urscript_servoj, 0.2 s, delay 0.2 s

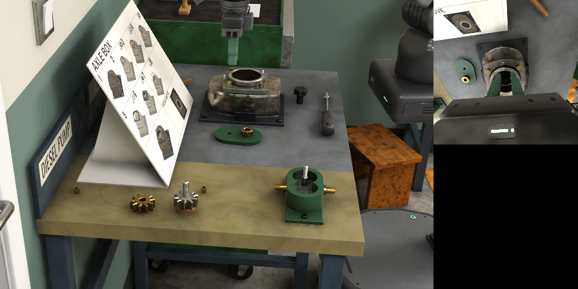R joints -21 42 74 0 65 32, 600 133 985, 0 0 -100, -20 -98 0, 21. Torso joints 475. Base. Camera 775 1699 1608, -8 -87 -48, -100 8 2
servoj([-0.3593, 0.7290, 1.2892, 0.0008, 1.1263, 0.5651])
rq_move(207)
set_torso([0.475])
set_base([0.000, 0.000, 0.0000])

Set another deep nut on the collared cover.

servoj([-0.3598, 0.7308, 1.2871, 0.0004, 1.1275, 0.5646])
set_base([0.009, 0.037, -0.0003])
